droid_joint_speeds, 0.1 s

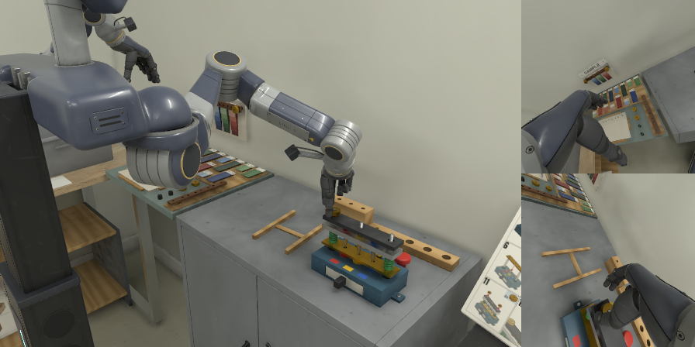R joints -27 105 109 100 -68 -84 -117, 491 -243 1055, 0 0 -100, 76 65 -1, 49, tips 15 12 125, 24 76 125, 7 76 125, -10 40 66, -21 39 60. L joints 87 99 -31 118 99 -113 48, 322 330 1303, 0 -1 -100, -97 -26 0, 96, tips 15 12 123, 21 -106 124, 4 -106 125, -13 -107 122, -28 -104 102. Torso joints 668. Base. Camera -253 -840 1555, 60 69 -40, 75 -67 -2

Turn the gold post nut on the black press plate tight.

[-0.03, -0.02, -0.01, -0.15, 0.01, 0.06, 0.16, 0.60, -0.005, 0.014, -0.002, 0.000, 0.000, 0.000, 0.000, 0.000, 0.000, 0.000, 0.000, 0.000, 0.000, 0.000, 0.000, -0.01, 0.01, 0.00, 0.00, 0.00, 0.00, 0.01, 0.00, 0.000, 0.000, 0.000, 0.000, 0.000, 0.000, 0.000, 0.000, 0.000, 0.000, 0.000, 0.000, 0.000, 0.000, 0.000, 0.000, 0.000, 0.000, 0.00]
